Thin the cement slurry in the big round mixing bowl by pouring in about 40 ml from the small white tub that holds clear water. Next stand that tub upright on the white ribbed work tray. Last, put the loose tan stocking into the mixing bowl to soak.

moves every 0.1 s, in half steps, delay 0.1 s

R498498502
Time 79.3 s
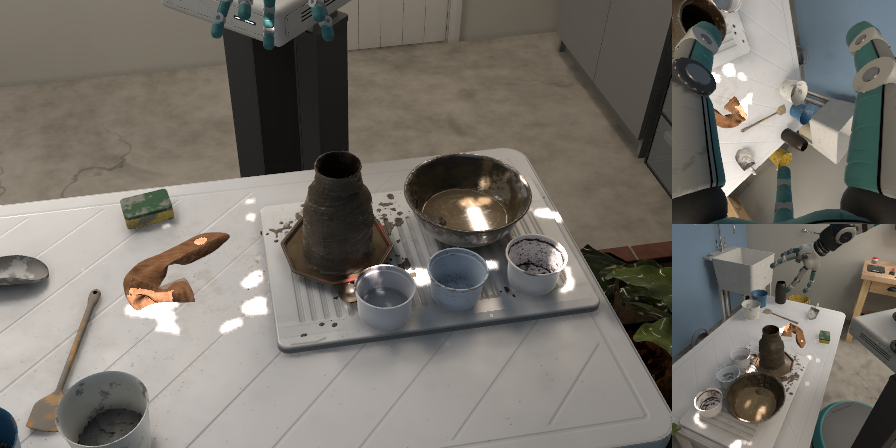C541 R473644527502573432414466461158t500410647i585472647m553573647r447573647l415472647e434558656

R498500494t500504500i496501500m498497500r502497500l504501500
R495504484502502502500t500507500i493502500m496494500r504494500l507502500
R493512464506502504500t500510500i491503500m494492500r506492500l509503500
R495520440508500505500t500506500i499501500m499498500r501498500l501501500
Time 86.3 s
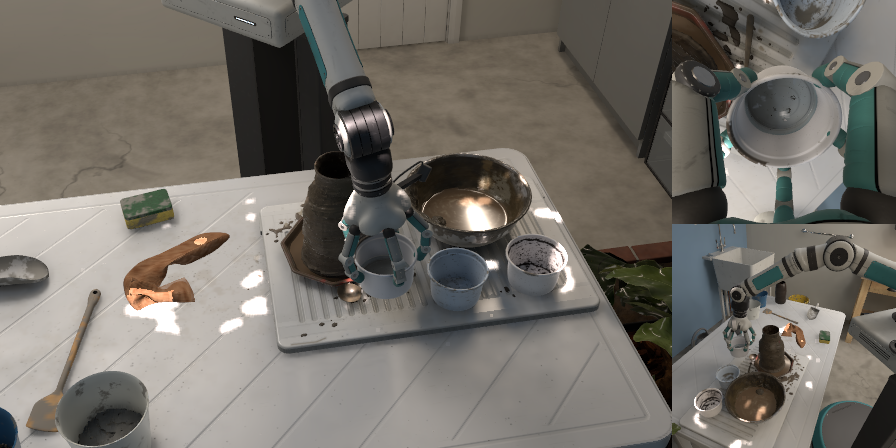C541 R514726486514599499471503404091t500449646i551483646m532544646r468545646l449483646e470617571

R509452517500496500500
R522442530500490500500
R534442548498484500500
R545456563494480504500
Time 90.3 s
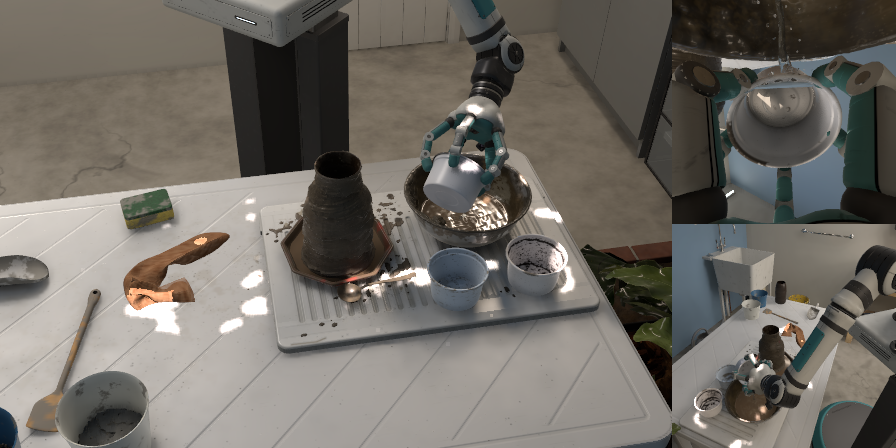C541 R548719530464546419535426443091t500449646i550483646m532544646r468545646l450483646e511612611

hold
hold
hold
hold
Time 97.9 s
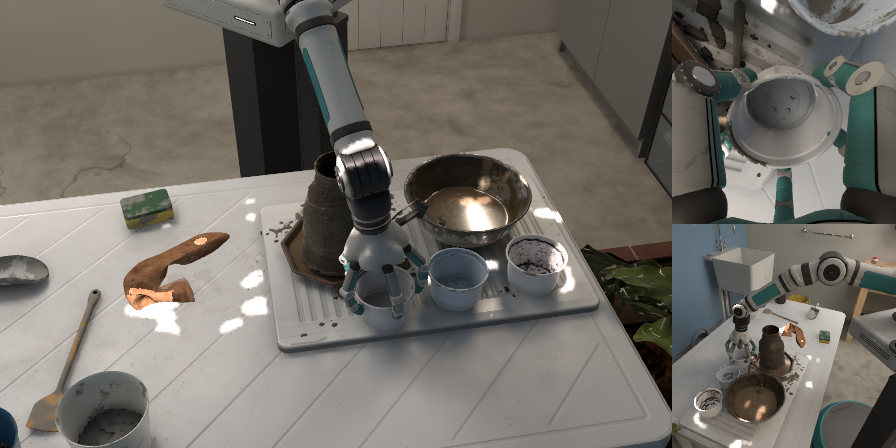C541 R514746486514599499471503404091t500449646i551483646m532544646r469544646l450483646e471630567

hold
hold
hold
hold
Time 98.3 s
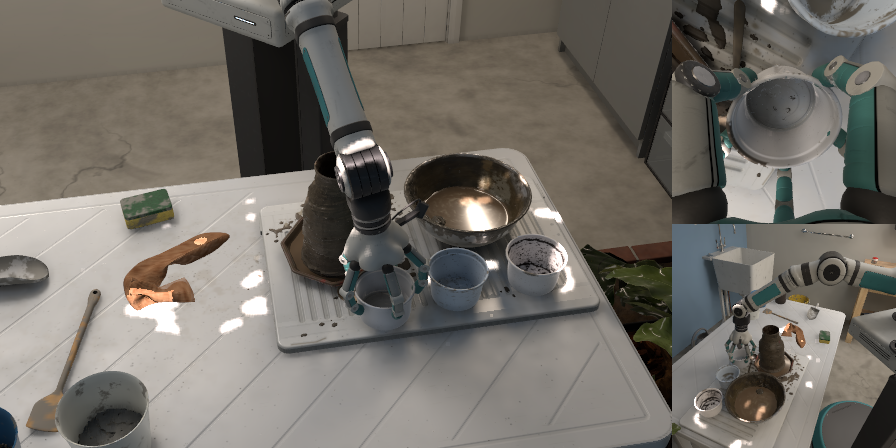C541 R514746486514599499471502404091t500449646i551483646m532544646r468544646l450483646e471630567

hold
hold
hold
R500498502500500500500
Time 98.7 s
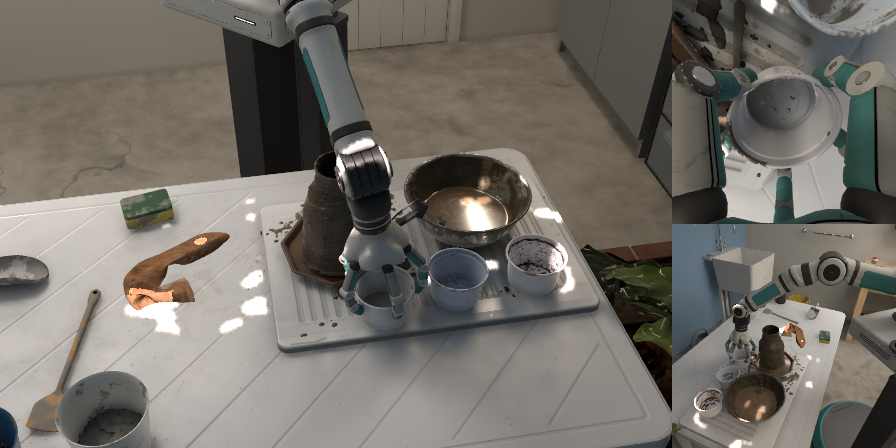C541 R514746486514599499471502404091t500449646i551483646m532544646r469544646l450483646e471630567

hold
hold
hold
hold
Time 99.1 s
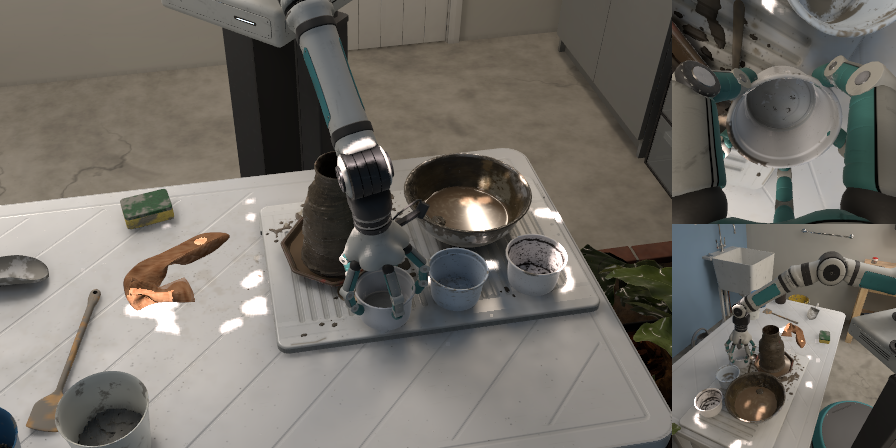C541 R514746486513599499471502404091t500449646i551483646m532544646r468544646l450483646e471630567

R500496502500500500500
hold
hold
R498498504
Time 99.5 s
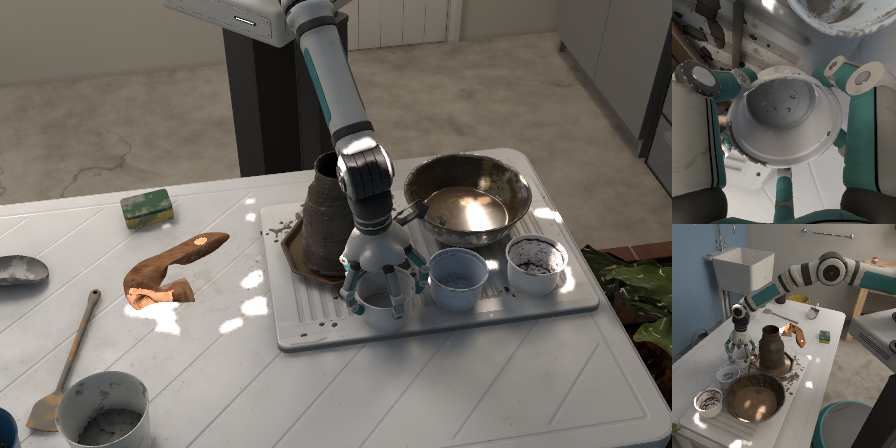C541 R514745486513599499471502404091t500449646i551483646m532544646r469544646l450483646e471630567

Ri488504498m492490498r507489498l512504498
Rt500504500i494502500m496495500r503495500l506502500
Rt500499500i500500501m500500501r499500500l500499500
Ri501500500m500501500l499500500
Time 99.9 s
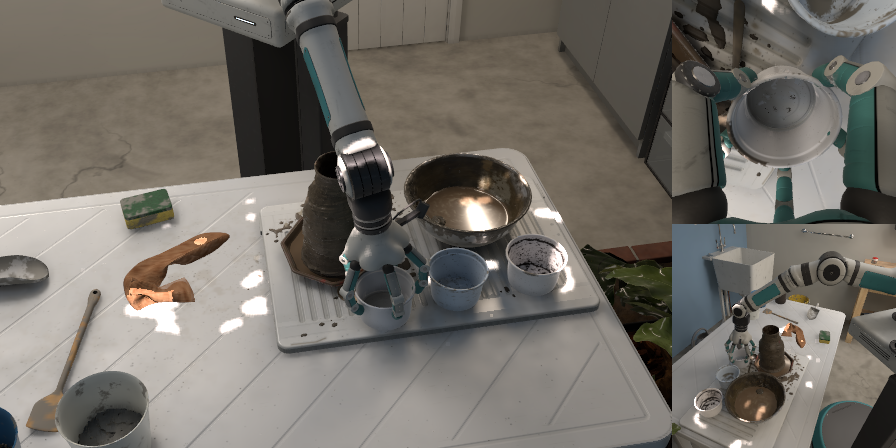C541 R514745486513599499471502404092t500448647i551483646m533545646r468545646l449483646e471630567

Rr500501500l499500500
Rt500499500i500500499m500500499r500501500
Rt500498500i501499500m501501500r499501500l498499500
Rt500493500i505498500m504504500r496504500l494498500
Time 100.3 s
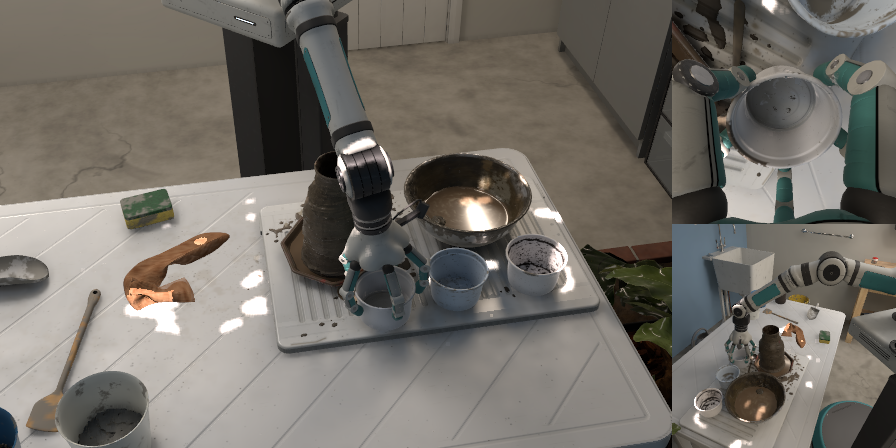C541 R514746486513599499471502404095t500446647i553483646m533546646r467546646l448483646e471630567

Rt500491500i509497500m505507500r495506500l492497500
Rt500490500i509498500m506508500r494507500l491497500
Rm503505500r496504500
Rm501501500r498502500l497499500
